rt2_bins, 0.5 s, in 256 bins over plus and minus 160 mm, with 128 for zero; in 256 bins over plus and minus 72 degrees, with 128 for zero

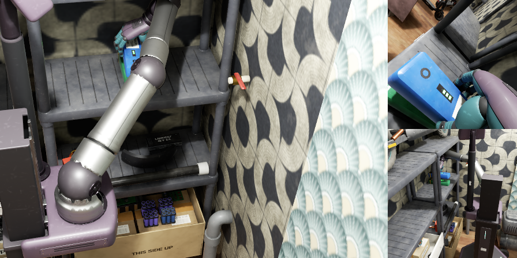R 306 553 554, 0 19 -98, -100 2 0, 60, tips 19 10 125, 21 85 125, 4 84 126, -13 84 121, -27 81 109. Camera 19 -1063 1706, 23 70 -67, 96 -25 7

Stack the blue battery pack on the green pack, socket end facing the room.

0 128 128 127 128 128 129 136 128 128 128 128 128 128 128 128 128 128 128 128 128 128 128
